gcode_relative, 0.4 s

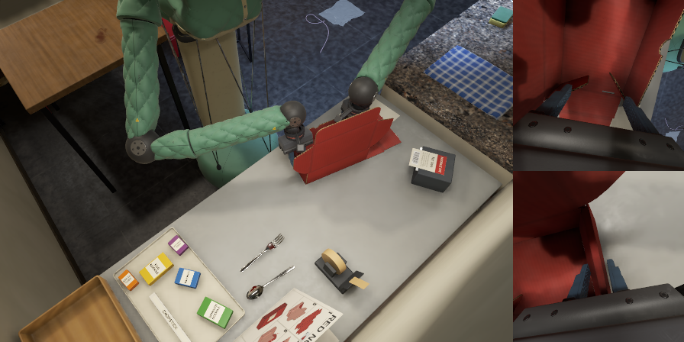R 667 -54 37, 26 -3 -97, -16 -99 -1, 32. L 693 158 83, -2 0 -100, -99 16 2, 94. Base. Camera 1205 -505 1151, -45 23 -86, 54 84 -5

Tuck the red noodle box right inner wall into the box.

T1 G91 G1 X-1.9 Y-5.4 Z1.9 A-0.7 B-5.2 C-0.2 S0.9
T2 G91 G1 X-0.2 Y-0.2 Z0.2 A0.0 B0.0 C0.0 S94.4
